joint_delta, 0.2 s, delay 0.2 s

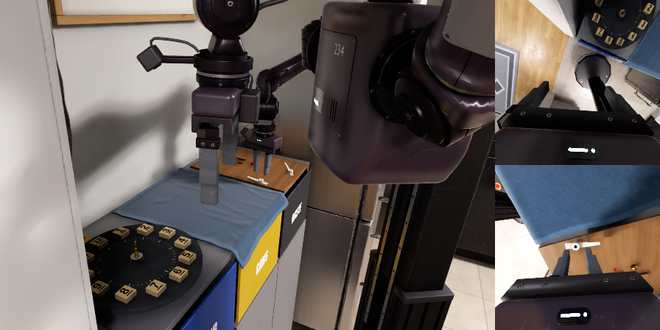R joints 82 129 -118 124 -58 -14 35, 144 -478 54, 0 0 -100, 71 -71 0, 29. L joints 148 46 -116 136 -74 39 160, 329 158 342, 0 0 -100, -28 -96 0, 110. Torso joints 871. Base. Camera 365 605 553, -14 -90 -40, -99 14 5

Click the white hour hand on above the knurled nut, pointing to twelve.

R500498498502501498503500 L500499500499500500500500 B500500500
